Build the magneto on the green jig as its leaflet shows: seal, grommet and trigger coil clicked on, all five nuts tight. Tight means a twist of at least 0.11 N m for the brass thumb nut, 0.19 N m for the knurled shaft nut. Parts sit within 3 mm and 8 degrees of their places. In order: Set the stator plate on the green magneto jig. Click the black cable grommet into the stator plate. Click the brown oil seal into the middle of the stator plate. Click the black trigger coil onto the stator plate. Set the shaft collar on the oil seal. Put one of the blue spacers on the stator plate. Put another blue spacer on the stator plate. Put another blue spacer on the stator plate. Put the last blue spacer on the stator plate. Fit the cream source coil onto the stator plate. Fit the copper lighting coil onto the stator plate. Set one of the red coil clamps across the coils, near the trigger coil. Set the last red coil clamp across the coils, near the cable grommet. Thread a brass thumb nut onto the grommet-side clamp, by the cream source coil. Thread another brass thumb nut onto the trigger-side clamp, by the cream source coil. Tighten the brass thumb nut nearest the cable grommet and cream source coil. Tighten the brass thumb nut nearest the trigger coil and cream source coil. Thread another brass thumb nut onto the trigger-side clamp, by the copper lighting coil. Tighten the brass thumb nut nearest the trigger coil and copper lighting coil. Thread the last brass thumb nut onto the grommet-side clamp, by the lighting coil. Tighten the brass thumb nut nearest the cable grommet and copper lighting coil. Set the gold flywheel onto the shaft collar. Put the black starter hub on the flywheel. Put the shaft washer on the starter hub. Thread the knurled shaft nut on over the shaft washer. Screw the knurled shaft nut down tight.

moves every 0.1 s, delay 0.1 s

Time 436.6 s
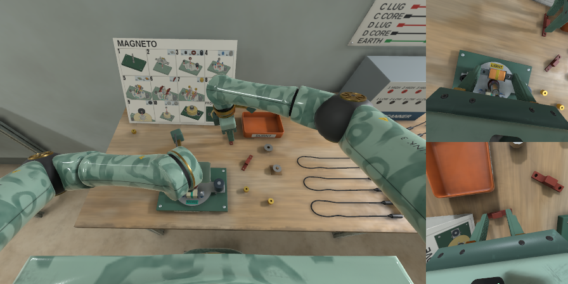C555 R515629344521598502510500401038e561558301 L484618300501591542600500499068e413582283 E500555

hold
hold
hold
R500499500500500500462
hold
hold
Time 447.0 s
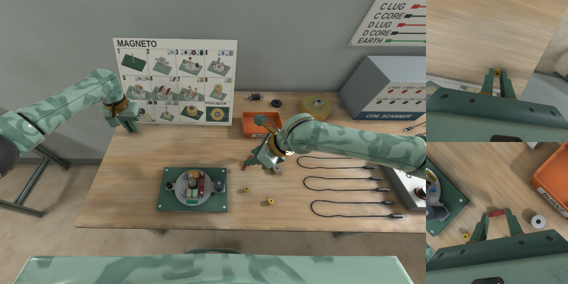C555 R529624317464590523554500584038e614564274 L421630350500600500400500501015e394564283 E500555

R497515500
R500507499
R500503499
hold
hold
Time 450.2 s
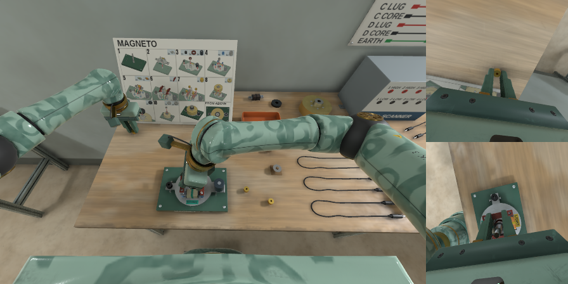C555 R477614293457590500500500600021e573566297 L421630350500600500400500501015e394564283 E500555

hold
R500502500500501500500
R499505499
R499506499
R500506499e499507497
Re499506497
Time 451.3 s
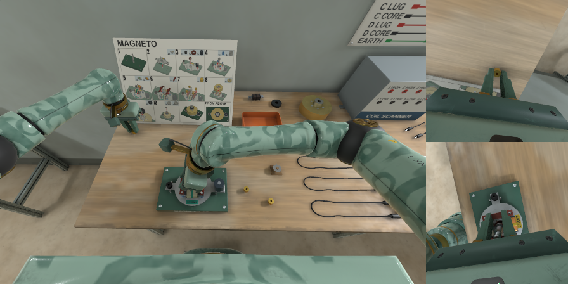C555 R476617293457591500501500600021e572569295 L421630350500600500400500501015e394564283 E500555

R500504500
R500504500
R500503499
hold
hold
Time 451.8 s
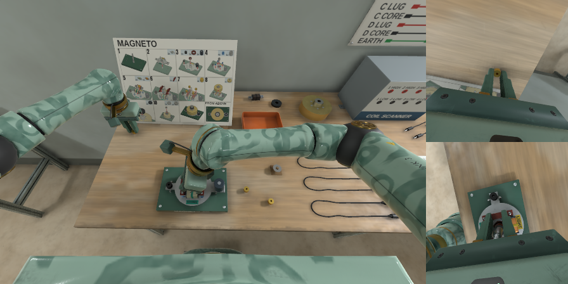C555 R476619293457590500501500600021e572570295 L421630350500600500400500501015e394564283 E500555

hold
R500500500500500500510
R500500500500500500507
R501496501500501499500 L500497499
R502479500500504499500 L503483496
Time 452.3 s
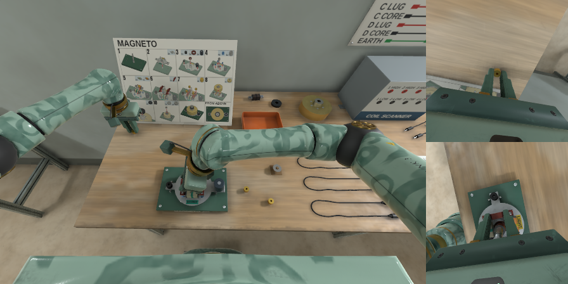C555 R476618293458591500501500600028e572570295 L421630350500600500400500501015e394564283 E500555

R503461501500508498500 L507469491
R510454504500513496500 L516468480
R519455507499516495505 L525475470
R528465511499517495500 L529482466
R536475515498517495500 L531487464
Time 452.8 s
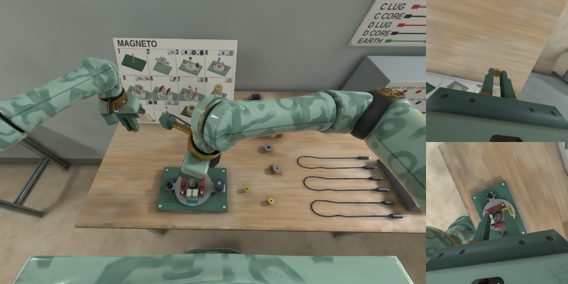C555 R485597296465593510526500597033e576551302 L432616338500600501400499501015e388558280 E500555

R543486518498517495500 L532492462
R549495520498516495500 L532494462
R551503520498515496500 L532495462
R551508520498514496500 L533496462
R551510521498514496500 L533496462
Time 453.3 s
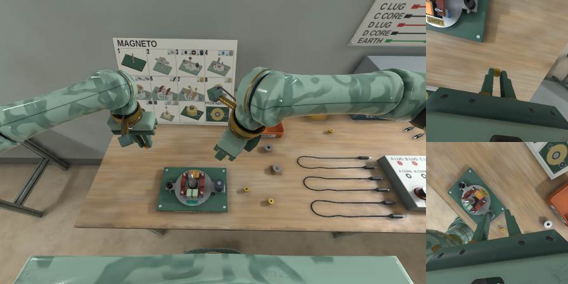C555 R510595307476596515553500585033e596544295 L449612318500600500400500501015e387557280 E500555

R551510521498514496500 L532496462
R551510520497513497500 L532497462
R550510520497513497500 L533498462e519505513
R550510520498513497500 L533499461
R550510520498513497500 L531501463
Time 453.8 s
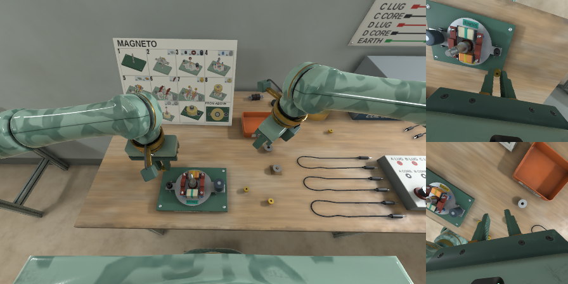C555 R538601319485598515573501568033e614544283 L467611297499600500400499501015e396558287 E500555

R550509520497513497500 L527506468
R550509520497513497500 L522510474500500499500
R549509520498513497500 L512507485
R548509519497513497500 L504502495
R548509519497513498500
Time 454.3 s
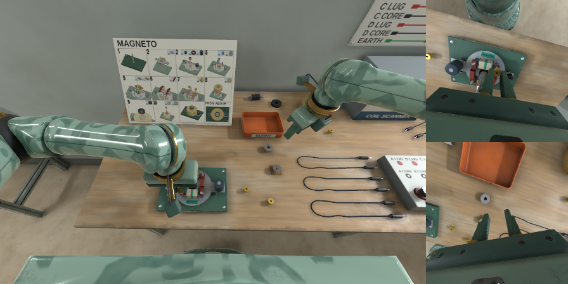C555 R566606331493599512588501548033e622544274 L477614286500600500400500501015e404561291 E500555

R549510520497513498500
R549510520497513498500
R549509520497513498500
R548510519497514498500
R547511519497515498500
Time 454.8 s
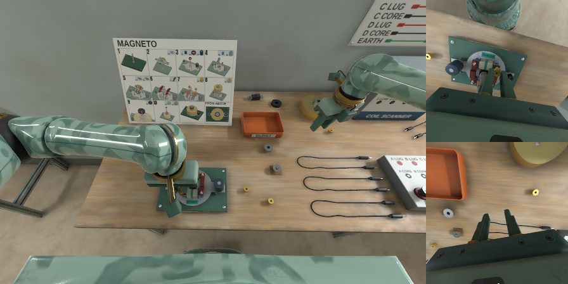C555 R593612342498600506597501524033e622546273 L477614286500600500400500501015e404561291 E500555

R544512518497516499500
R540514517497515499500
R534519515497512499500
R527521512499508499500
R515514507
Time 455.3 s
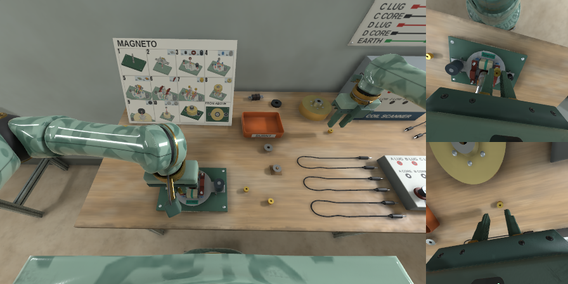C555 R614622351499600500600501499033e615550280 L477614286500600500400500501015e404561291 E500555

hold
R499499500500500499500
R499499500500500499500
hold
hold
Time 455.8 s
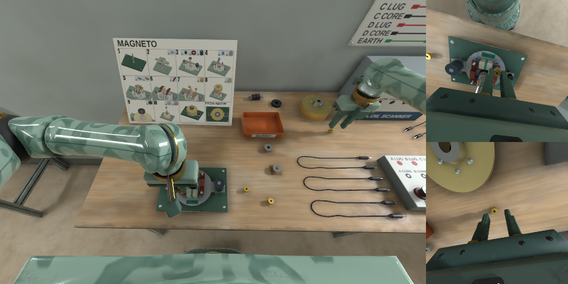C555 R615623351500600500600500499033e614551281 L477614286500600500400500501015e404561291 E500555

R496510500 L500502500
R494519500 L500505501
R495519500 L500507502
R499515500 L500507500
R500510499 L500504499
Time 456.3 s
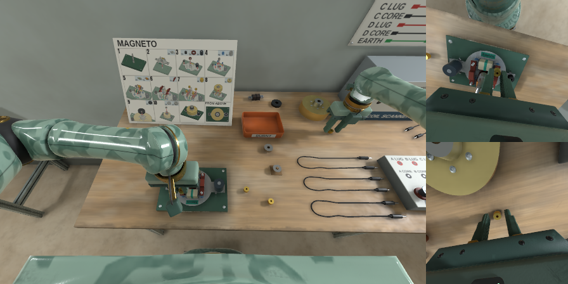C555 R614631352500600500600500499033e611555282 L477617286500600500400500501015e404563290 E500555

R500506500
R500503500
hold
hold
R500497500 L500502500
R500492500 L500503500500504500500e500506497
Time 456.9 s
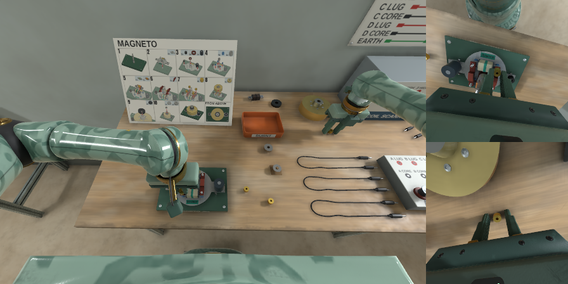C555 R614632352500600500600500499033e611555282 L477618286500600500400500501015e404564290 E500555

R500492500 L500503500500524500500e500509496
R500496500500500500467e502495500 L500503500500546500500
Re500496501 L500503500500555501500
L499503500501557501500
L499503500501557500500e500511493
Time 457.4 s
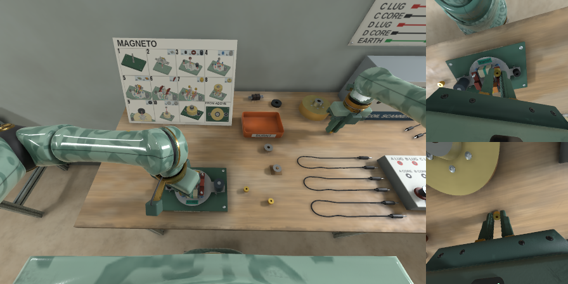C555 R614629352500600500600500499015e612554282 L477618286500600500423500564015e404567288 E500555

L499503500500557501500
L499503501500557501500e502511494
L499503501501557501500
L499503501501557500500
L499503501501557500500e501513493
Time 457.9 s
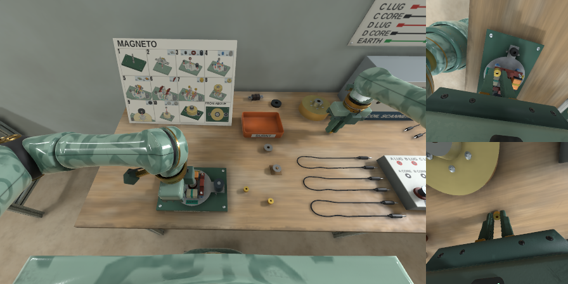C555 R614630352500600500600500499015e611554282 L477618286500600499521501598015e405572286 E500555

L499503502501556501500
L499503502501556501500e502513492
L499503502502557500500
L499503502502558500500
L499503502501557500500e503513491
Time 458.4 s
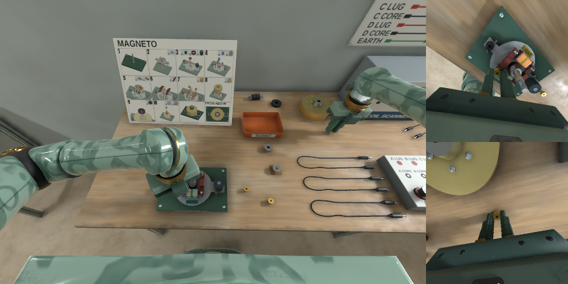C555 R614629352500600500600500499015e612554282 L477618286500600499596500526015e406577283 E500555

L499503503501557501500
L500503503501557500500e504515489
L500503503501557500500e503511492
L500503503501557500500
L500503502501557500500e500502498
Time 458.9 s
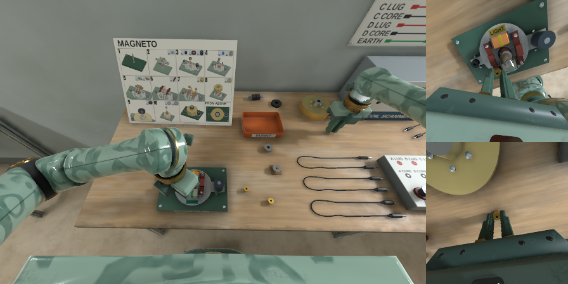C555 R614629352500600500600500499015e612554282 L477618286500600499568499427015e407582280 E500555

L500503502501556500500
L500503502501556500500e500502498
L500503502501557500500
L500503502501553500510
L500503502501533500508
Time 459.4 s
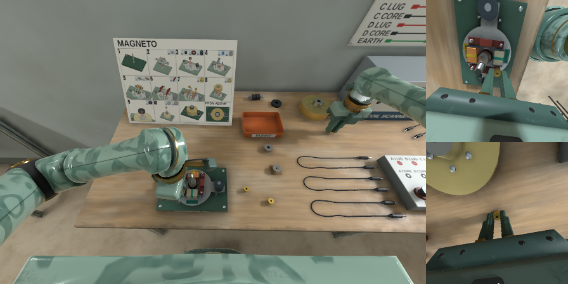C555 R614629352500600500600500499015e612554282 L477618286500600499467499405015e407583279 E500555

L500503501501511500500
L501500500501502500500
L500499499501498500500
L500499499500486500500
L500499500500473500500
